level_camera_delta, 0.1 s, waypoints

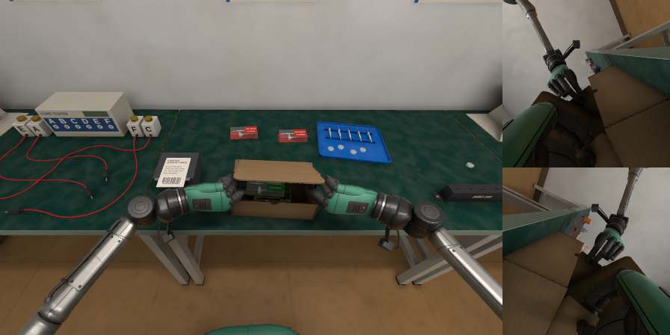R 171 433 345, -36 22 91, -93 -7 -35, 0, tips 14 43 121, 22 56 124, 6 56 124, -10 43 56, -22 42 51. L -41 437 350, 45 22 87, -89 7 44, 0, tips 15 -43 122, 23 -57 124, 6 -56 124, -10 -43 56, -22 -42 51. Base. Head -3 43. Camera 552, 0 74 68, 100 0 0

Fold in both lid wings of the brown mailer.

R498502501499500500501t500499500i500501500m500501500r500499500l500500501 L501502502499500500500t500501500i500499501m501499500r500500499l501501501 B500500500 E499500
